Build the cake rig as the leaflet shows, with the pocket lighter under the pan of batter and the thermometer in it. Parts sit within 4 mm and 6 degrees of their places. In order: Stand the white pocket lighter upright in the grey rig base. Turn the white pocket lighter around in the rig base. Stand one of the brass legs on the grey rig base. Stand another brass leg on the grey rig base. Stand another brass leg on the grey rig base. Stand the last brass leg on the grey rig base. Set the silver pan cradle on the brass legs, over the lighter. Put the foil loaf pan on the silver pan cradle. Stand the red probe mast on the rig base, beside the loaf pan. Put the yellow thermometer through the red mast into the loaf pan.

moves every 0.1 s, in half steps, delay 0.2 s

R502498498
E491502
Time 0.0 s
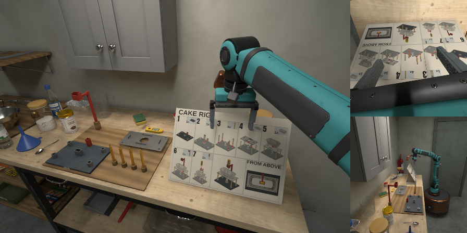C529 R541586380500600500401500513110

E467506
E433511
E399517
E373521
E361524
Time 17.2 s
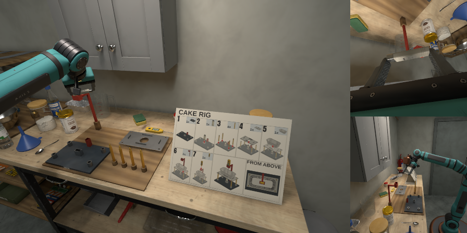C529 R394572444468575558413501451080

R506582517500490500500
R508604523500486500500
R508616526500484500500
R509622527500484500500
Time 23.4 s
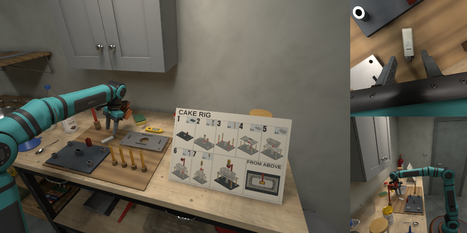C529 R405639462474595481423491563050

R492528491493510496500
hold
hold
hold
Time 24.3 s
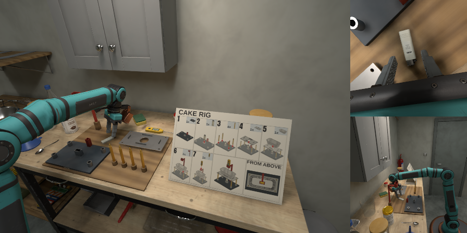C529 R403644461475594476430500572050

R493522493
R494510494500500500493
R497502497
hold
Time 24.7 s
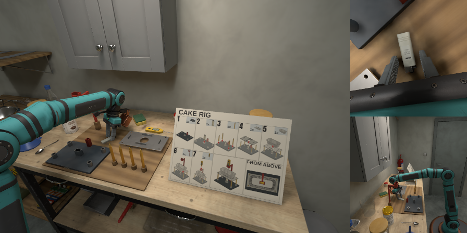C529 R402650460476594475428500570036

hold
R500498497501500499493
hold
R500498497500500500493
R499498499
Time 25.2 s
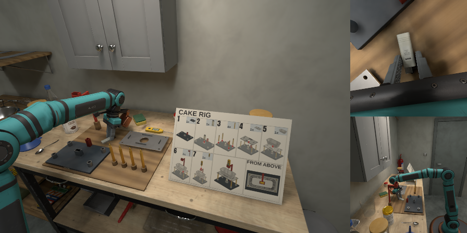C529 R402650460476594475429500570029

R499498499500500500493
hold
R499486499
R499462499
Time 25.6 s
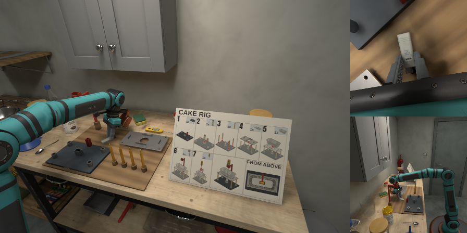C529 R402650460476594475429500570023

R496438496503498497500
R493424490507498496500
R487430479516496490500
R481450466526494483500
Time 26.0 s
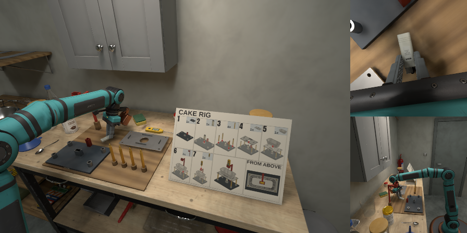C529 R402645460476594476429500570023

R474468456534490478500
R470478451539490474500
R471480451540488472500
R473482451539490471500
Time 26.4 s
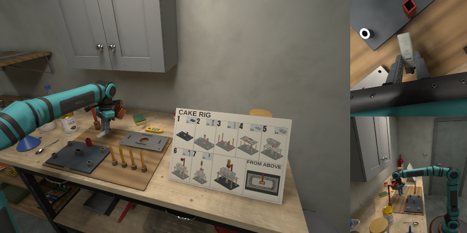C529 R399636455485598487426497567023

R473480452536490472500
R472480453537490473500
R471478454536488472500
R472478453537488472500
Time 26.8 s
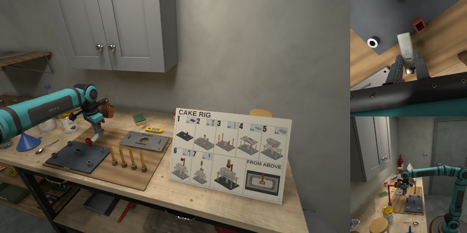C529 R394633447501600509421495562023

R473478456537488473500
R472480459538488474500
R471480464541488475500
R471480466540488477500
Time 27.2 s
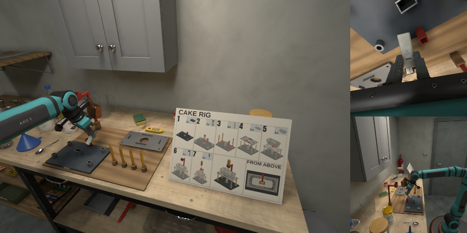C529 R390630440516594530417496555023

R472480470540486478500
R472480472541486479500
R473482476541486480500
R473482478542486481500
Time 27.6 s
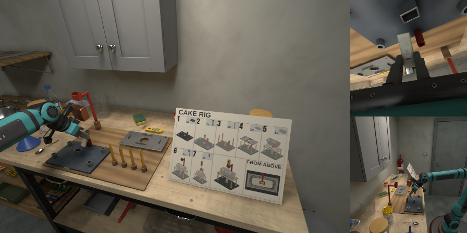C529 R385627434525581552412497548023

R472484480541486480500
R474484481542486481500
R475484483541488480500
R473486483541488479500
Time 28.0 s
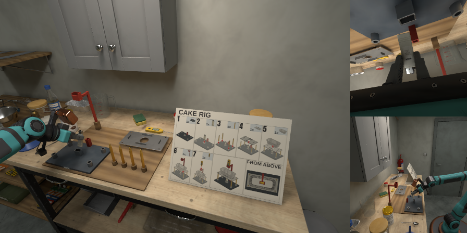C529 R380624430529563572408497540023

R475500486534490482500
R481522488524492489500
R489530493513494493500
R495524498
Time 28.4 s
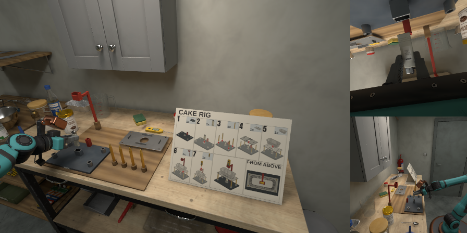C529 R376622428530540586406500533023

hold
hold
hold
hold
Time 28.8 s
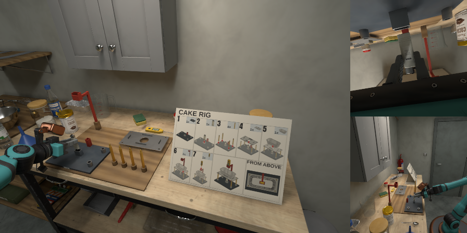C529 R375627427529534589405501531023

hold
hold
R501500502
hold
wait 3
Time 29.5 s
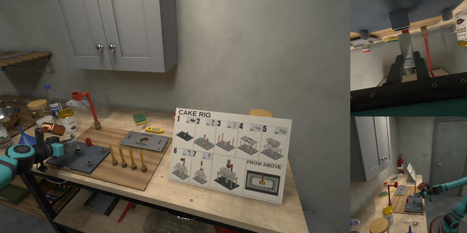C529 R375627427529535589405501531023

R499510498502502499500
R501522497
R501534497
R500538500501500502500
R500540500
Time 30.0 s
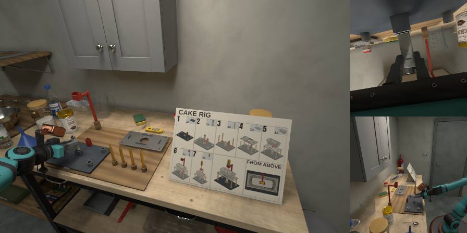C529 R375629427530534589405501531023

R500540500
R500526500
hold
hold
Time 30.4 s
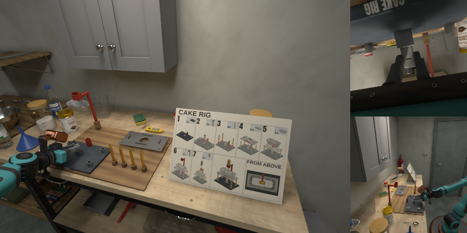C529 R375636427529534589405500531023

hold
R500504500498500501523
hold
hold
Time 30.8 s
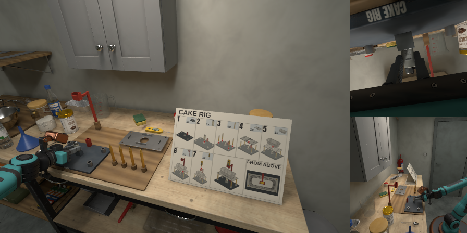C529 R375636427529534589405500531027

hold
R499496498
R498486494492500503500
R496474489487500504500
R494464483478500505500
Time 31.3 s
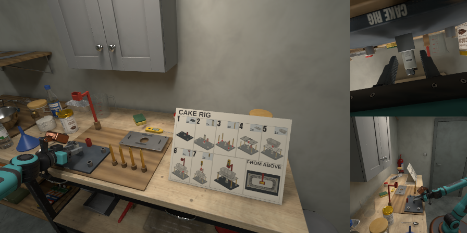C529 R375637427529534589405500531046

R492458477471500508500
R490454476465498508500
R491460480462492500500
R492474490461486492500
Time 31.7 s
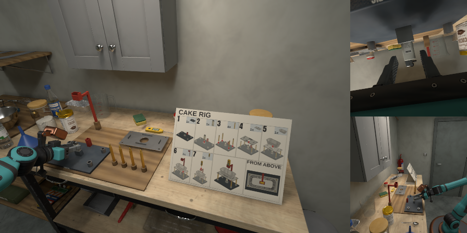C529 R375632425529544585405501532046

R497488499463478484500
R499496504465476481500
R501498506466474480500
R501498504467472480500
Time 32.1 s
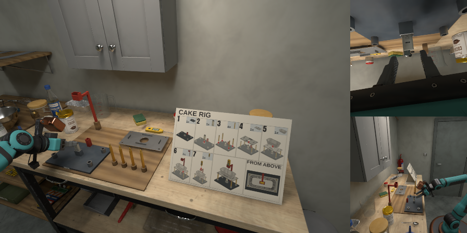C529 R374627422525561575403509524046

R501500504468472481500
R500500504470470483500
R502500504469470484500
R502498506468470484494
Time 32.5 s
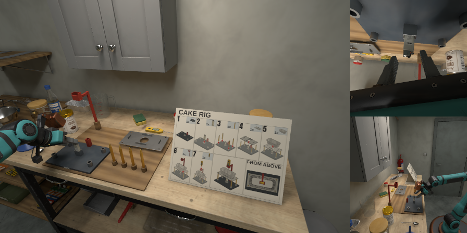C529 R374627423521572566403524505046

R502498504469468484500
R502498504469468486500
R502498502470466488500
R501498504470466488500
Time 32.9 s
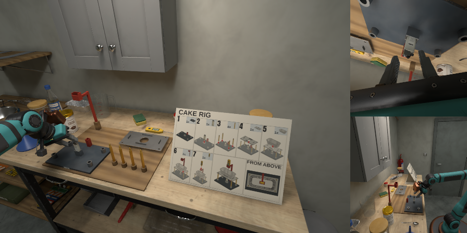C529 R374627424518582555407532483040

R501498504471466491500
R501498503471466491500
R501496503472464493500
R502496501472464493500
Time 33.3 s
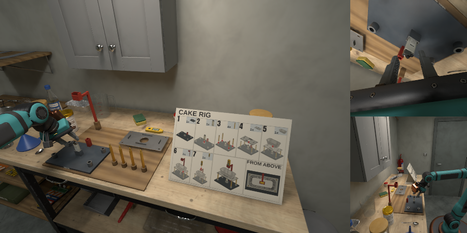C529 R374627425514589543415533459040

R502496504472462496500
R502496501472462497496
R500496503473462498500
R501496501475462500500
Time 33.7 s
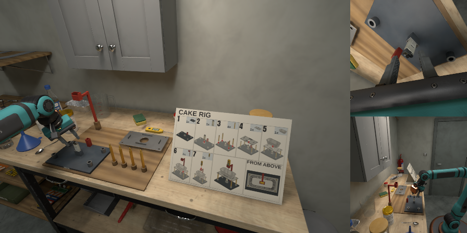C529 R375627425510595530428528437040

R501496501474462501500
R501496502474462502500
R501494502475462502500
R501496502476462503500
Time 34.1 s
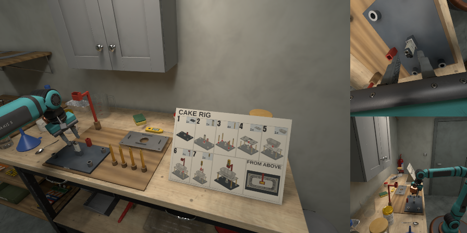C529 R375626426505598517445517419036

R501512502479468504500
R500532500486478504500
R499550498493488503500
R499554498496494501493
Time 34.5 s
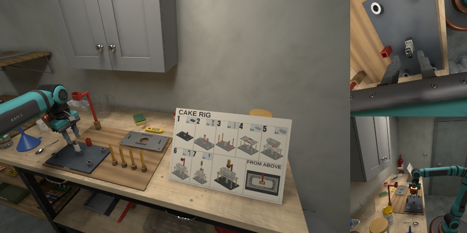C529 R375626427501600504464504407036

R499540498
R499524498500500500493
hold
hold
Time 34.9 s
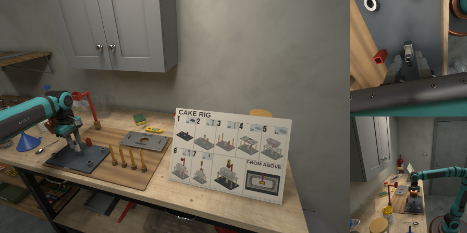C529 R375635427500600500469500405029

hold
R501498497500500500493
hold
R499498498500500500494
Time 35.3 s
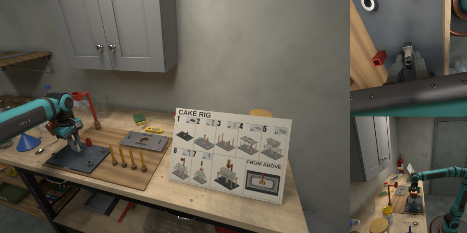C529 R375636427500600500469500405022

hold
R499498498500500500496
hold
hold
